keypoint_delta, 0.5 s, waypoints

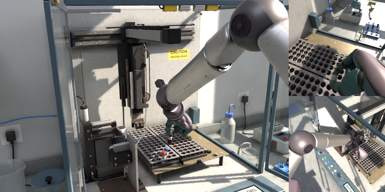R 91 401 884, -35 84 41, 88 14 45, 4, tips 15 33 124, 16 58 126, 7 45 62, -10 43 56, -22 42 51. Camera 496, -1 28 96, 100 3 0

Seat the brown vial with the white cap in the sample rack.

R470520479486494493477496489t501509498i501491497m500500500r500499501l500500500
